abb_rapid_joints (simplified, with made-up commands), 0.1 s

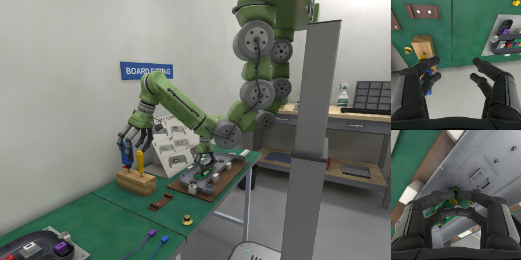R joints -31 -6 14 87 145 118 -53, 364 -4 30, -6 6 -100, -71 -70 0, 3, tips 18 -9 131, 18 10 131, -18 6 129, -18 -7 129. L joints 30 -8 31 109 125 142 4, 446 409 260, 33 19 -93, -2 98 19, 62, tips 18 39 147, 18 -39 147, -18 -39 147, -18 39 147. Torso joints 795. Base. Camera -146 925 519, 51 -82 -25, -85 -52 -1
T_ROB_R: MoveAbsJ [-30.7,-6.5,14.3,86.7,145.4,117.6,-53.2], v10, fine, tool0;
T_ROB_R: g_MoveTo 3.0;
T_ROB_R: Set_thumb [18.4,-9.1,130.7];
T_ROB_R: Set_index [18.4,9.8,130.7];
T_ROB_R: Set_middle [-18.4,5.9,129.2];
T_ROB_R: Set_ring [-18.4,-6.5,129.2];
T_ROB_L: MoveAbsJ [30.3,-8.0,31.2,109.2,124.8,142.2,3.5], v10, fine, tool0;
T_ROB_L: g_MoveTo 62.2;
T_ROB_L: Set_thumb [18.3,39.4,146.8];
T_ROB_L: Set_index [18.4,-38.7,146.8];
T_ROB_L: Set_middle [-18.4,-38.8,146.7];
T_ROB_L: Set_ring [-18.4,38.9,146.8];
Set_torso [795.1];
Set_base [0.0,0.0,0.0];

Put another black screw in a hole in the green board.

T_ROB_R: MoveAbsJ [-30.7,-6.5,14.2,86.8,145.5,117.4,-53.1], v10, fine, tool0;
T_ROB_R: g_MoveTo 5.2;
T_ROB_R: Set_thumb [18.4,-10.7,131.0];
T_ROB_R: Set_index [18.4,11.3,130.9];
T_ROB_R: Set_middle [-18.4,7.6,129.2];
T_ROB_R: Set_ring [-18.4,-8.3,129.2];
T_ROB_L: g_MoveTo 62.7;
T_ROB_L: Set_thumb [18.3,39.2,146.8];
T_ROB_L: Set_index [18.4,-39.1,146.8];
T_ROB_L: Set_middle [-18.4,-39.2,146.8];
T_ROB_L: Set_ring [-18.4,39.3,146.9];
Set_base [0.1,0.0,0.0];
